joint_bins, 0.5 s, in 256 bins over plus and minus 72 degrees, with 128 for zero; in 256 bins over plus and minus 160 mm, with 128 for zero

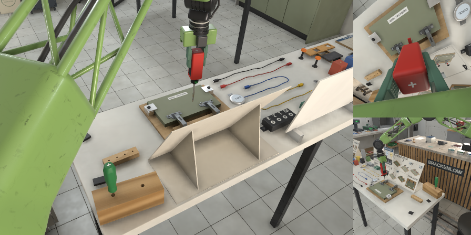R joints 11 62 65 0 54 -34, 1067 -201 227, -1 0 -100, 39 -92 0, 41. Torso joints 867. Base. Camera 154 -231 776, 75 7 -66, 13 -99 3

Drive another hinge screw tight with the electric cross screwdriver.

130 134 115 128 135 126 72 128 128 128 128
